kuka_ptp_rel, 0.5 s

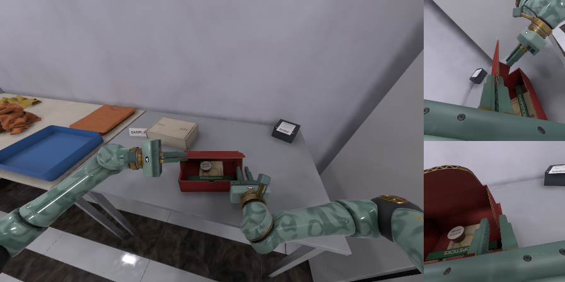R joints 63 36 -99 127 9 -115 134, 488 -112 133, 98 1 -21, 1 -100 0, 18. L joints 40 46 -39 106 -68 53 41, 483 90 213, 15 -98 -10, -57 0 -82, 2. Torso joints 302. Base. Head 0 40. Camera 165 0 547, 76 0 -65, 0 -100 0

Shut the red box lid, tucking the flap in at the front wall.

R: PTP_REL {A1 17.47, A2 14.56, A3 18.51, A4 0.30, A5 61.93, A6 13.95, A7 -25.58}
R: GRIP(61.6)
L: PTP_REL {A1 -8.56, A2 -4.06, A3 5.93, A4 -1.14, A5 0.25, A6 1.28, A7 -33.94}
L: GRIP(0.0)
